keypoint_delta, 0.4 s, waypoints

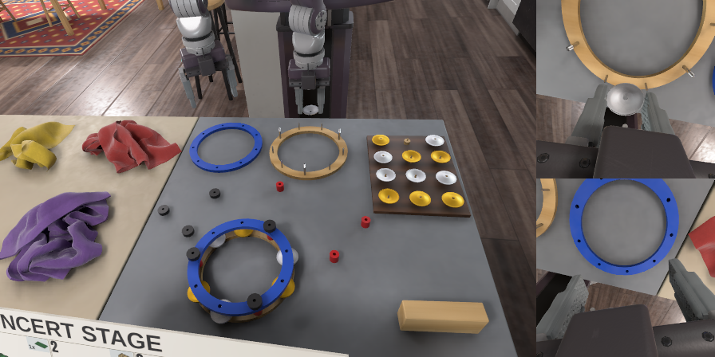R -182 441 734, 1 100 0, -95 1 -30, 94. L 57 504 741, 1 100 0, -99 1 13, 41. Base. Camera 592, -7 71 70, 99 10 0

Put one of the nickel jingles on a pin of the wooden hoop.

R500500500 L470512510503499500494500501 B500500500
